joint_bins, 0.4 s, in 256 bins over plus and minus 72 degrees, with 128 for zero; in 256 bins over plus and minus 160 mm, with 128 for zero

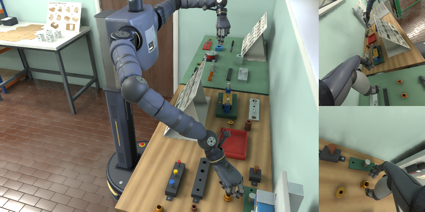R joints 81 60 -118 69 59 -29 64, 604 -524 854, 0 0 -100, 90 -43 0, 38, tips 15 20 124, 24 73 126, 7 74 126, -10 40 66, -21 39 60. L joints 103 90 -98 103 123 -75 -60, 417 400 1093, 0 0 -100, -33 94 0, 57, tips 15 -11 124, 24 -82 125, 6 -83 126, -10 -40 66, -21 -40 59. Torso joints 758. Base. Camera 582 -1195 1672, -28 78 -56, 95 32 -4

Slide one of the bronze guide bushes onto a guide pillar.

123 123 124 121 126 134 134 100 128 128 128 128 128 128 128 128 128 128 128 128 128 128 128 128 128 128 128 128 128 128 150 128 128 128 128 128 128 128 128 128 128 128 128 128 128 128 128 128 128 128
